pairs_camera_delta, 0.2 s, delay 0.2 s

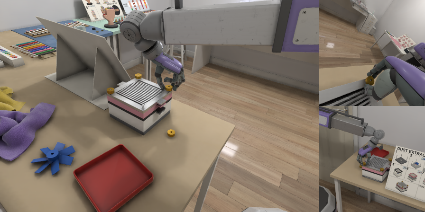R 33 -69 680, -4 81 59, 99 -5 14, 22, tips 15 28 122, 24 64 123, 7 68 123, -9 31 78, -18 32 70. Base. Camera 1216, 5 -81 -58

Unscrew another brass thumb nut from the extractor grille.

position x=+0 y=+0 z=-1 grip=-18 thumb thumb_x=+1 thumb_y=+11 thumb_z=-3 index index_x=-1 index_y=-6 index_z=-1 middle middle_x=-1 middle_y=-7 middle_z=-2 ring ring_x=+0 ring_y=-1 ring_z=-3 little little_x=+0 little_y=+0 little_z=-1
